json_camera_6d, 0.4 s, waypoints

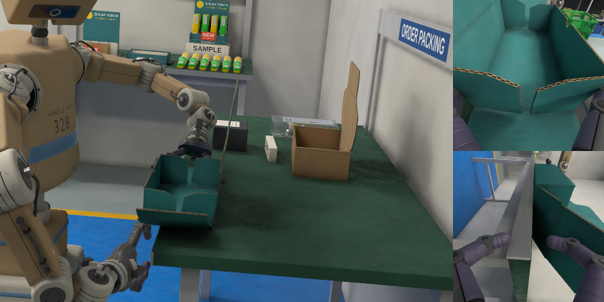R -160 201 1419, 32 -18 93, 8 -97 -22, 46, tips 0 -32 133, 0 31 131. L -97 62 1781, -11 62 -78, -98 -21 -3, 126, tips 0 90 136, 0 -91 135. Base. Camera 1347, 8 -96 -26
{"right": {"position": [-0.160, 0.201, 1.419], "rotation": [-0.942, -0.147, 0.301, 0.081, -0.972, -0.221], "gripper": 0.046, "thumb": [0.000, -0.032, 0.133], "index": [0.000, 0.031, 0.131]}, "left": {"position": [-0.097, 0.062, 1.781], "rotation": [0.181, -0.756, -0.629, -0.977, -0.213, -0.025], "gripper": 0.126, "thumb": [0.000, 0.090, 0.136], "index": [0.000, -0.091, 0.135]}, "base": [0.000, 0.000, 0.000]}

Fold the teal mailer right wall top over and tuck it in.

{"right": {"position": [-0.156, 0.159, 1.428], "rotation": [-0.944, -0.148, 0.294, 0.083, -0.971, -0.223], "gripper": 0.043, "thumb": [0.000, -0.031, 0.132], "index": [0.000, 0.026, 0.130]}, "left": {"position": [-0.097, 0.061, 1.781], "rotation": [0.179, -0.755, -0.631, -0.977, -0.214, -0.021], "gripper": 0.126, "thumb": [0.000, 0.087, 0.138], "index": [0.000, -0.089, 0.137]}, "base": [0.000, -0.001, 0.000]}
